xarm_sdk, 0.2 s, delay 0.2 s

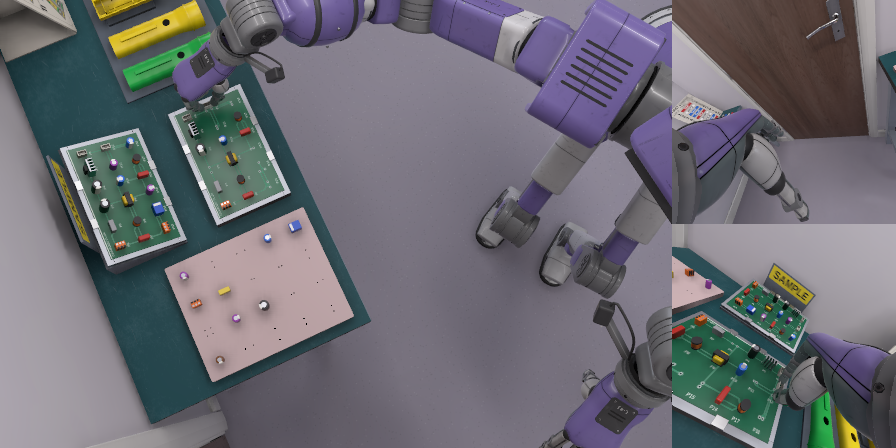R 349 -691 834, 4 -2 -100, 83 -56 4, 4, tips 15 33 124, 16 59 126, 7 45 64, -10 42 58. L 502 19 1020, 0 0 -100, -100 0 0, 96, tips 15 12 123, 21 -106 124, 4 -106 125, -13 -107 122. Base. Camera 639 -280 2048, -18 -9 -98, -53 85 2
right.set_servo_cartesian([349.2, -691.4, 834.1, 177.5, -0.4, 55.8])
right.set_gripper_position(32)
right.move_thumb(15.2, 33.0, 124.4)
right.move_index(15.7, 58.5, 125.8)
right.move_middle(6.6, 44.7, 64.4)
right.move_ring(-9.8, 42.2, 57.5)
left.set_servo_cartesian([501.8, 19.5, 1020.4, 179.7, 0.2, -90.0])
left.set_gripper_position(850)
left.move_thumb(15.1, 12.0, 123.1)
left.move_index(21.1, -105.7, 124.2)
left.move_middle(4.0, -106.3, 125.3)
left.move_ring(-12.5, -106.8, 121.6)
base.move(0.0, 0.0, 0.0)

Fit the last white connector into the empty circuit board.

right.set_servo_cartesian([348.6, -691.0, 825.8, 177.5, 0.0, 55.9])
right.set_gripper_position(0)
right.move_thumb(15.7, 40.7, 122.4)
right.move_index(16.9, 50.8, 123.6)
right.move_middle(6.6, 44.7, 64.2)
right.move_ring(-9.8, 41.4, 58.2)
left.set_servo_cartesian([501.7, 19.6, 1020.1, 179.7, 0.2, -90.0])
